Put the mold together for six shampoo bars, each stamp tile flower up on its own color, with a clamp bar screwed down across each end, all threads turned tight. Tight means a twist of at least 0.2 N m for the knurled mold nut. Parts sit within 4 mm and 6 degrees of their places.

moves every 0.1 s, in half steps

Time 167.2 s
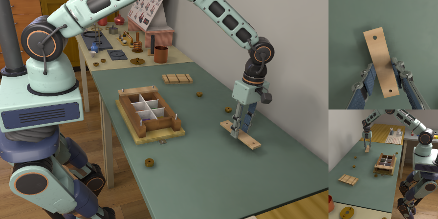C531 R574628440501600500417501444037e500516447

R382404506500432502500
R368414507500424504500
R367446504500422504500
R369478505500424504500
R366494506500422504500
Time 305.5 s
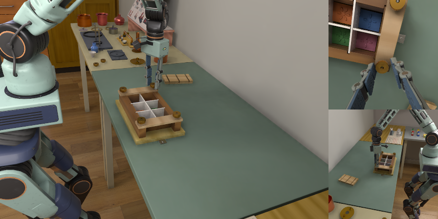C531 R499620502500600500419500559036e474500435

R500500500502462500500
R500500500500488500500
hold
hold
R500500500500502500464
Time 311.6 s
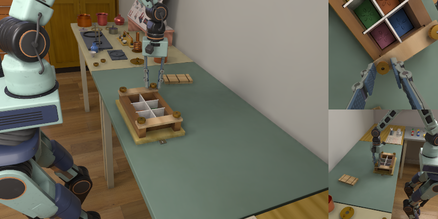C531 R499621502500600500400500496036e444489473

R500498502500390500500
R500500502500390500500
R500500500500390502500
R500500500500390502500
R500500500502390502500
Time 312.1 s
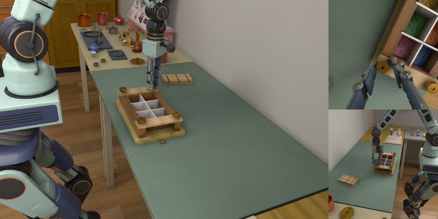C531 R499621502500600499463500407036e449488467

R500500500502392502500
R500500500500390500500
R500502502500392500500
R500500502500392502500
R502500500500390502500
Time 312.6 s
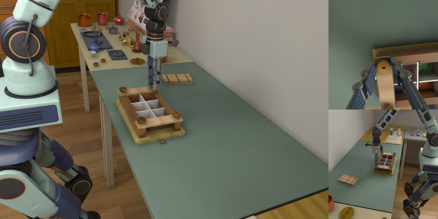C531 R499621503500600500552500415036e454489460

R500500500502390500500
R500500500502390500500
R500500500500392500500
R500500502500392500500
R500500502500392502500
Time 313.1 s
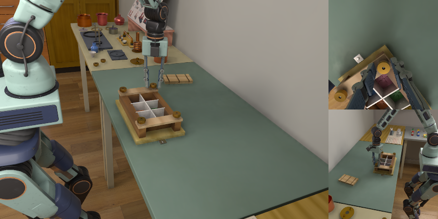C531 R499621503500600500600500502036e459490453

R500500500500392502500
R500500500502390500500
R500500500502390500500
R500500500500390500500e528516465
R500500500500390500500
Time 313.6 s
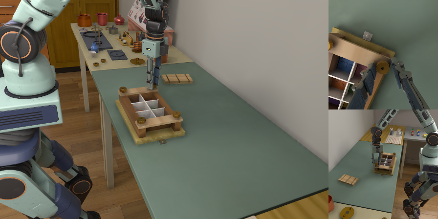C531 R499621503500600500540500592036e466493445

R500502500500390500500
R500502502500390500500
R500500502500402500500
R500500500500416502500
R498500500502444502500
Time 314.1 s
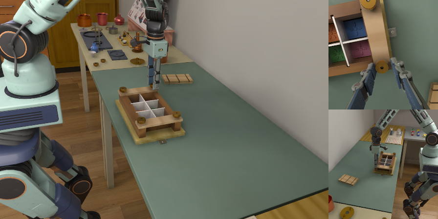C531 R499621503500600500448500586036e473499437

R500500500502474500500
hold
hold
R500500500500502500464
hold
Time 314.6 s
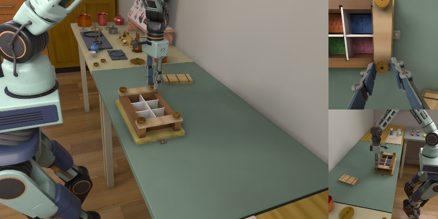C531 R499621503500600501439500579036e473499436

hold
hold
hold
R498500504
R498500504500504500500
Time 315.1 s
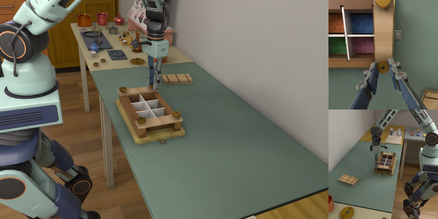C531 R499621502500600500439500579024e473499436

R498500504500522500500
R498500504500548500500
R498500504500576500500
R498500504500600500500
R498500504500610500500
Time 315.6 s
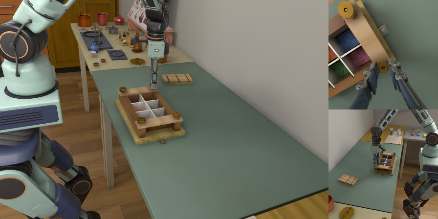C531 R499621502500600500500500600024e470496440

R498500504500610500500
R498500504500610500500
R498500504500612500500
R498500504500610500500
R498500504500612500500
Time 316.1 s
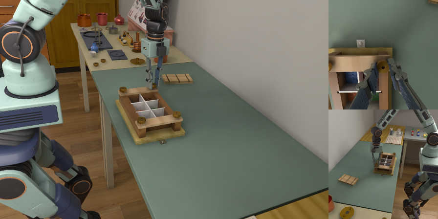C531 R499621502500600500580500560024e463491449

R498502504498610500500
R498502504498612500500
R498502504500612500500
R500502504500612498500
R500502504500610498500
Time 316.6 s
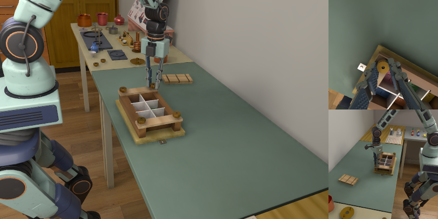C531 R499621502500600500588500453024e457489457

R500502504500610500500
R500502502498612500500
R500502502498612498500
R500502502498612498500
R500502502498612498500
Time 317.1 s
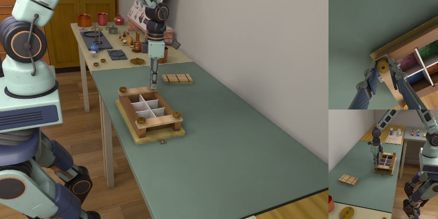C531 R499621503500600500503500400024e451489464

R500500500498610498500
R500500500498610500500e485500520
R500500500498612500500
R500500500498608498500
R500500500498608498500
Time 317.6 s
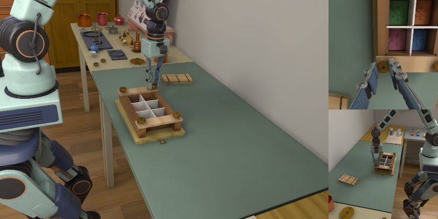C531 R499621503500600500416500446024e447489470

R500500498498610500500
R500500498500612500500
R500500498498608498500
R500500498498608498500
R500500498498608498500
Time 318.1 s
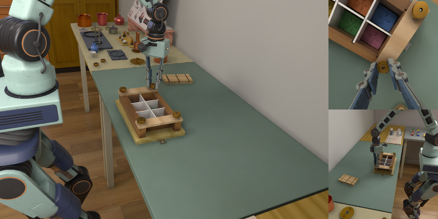C531 R499621503499600501411499545024e441490477

R500500498498594498500
R498500498498574500500
R498500498498540500500
hold
hold
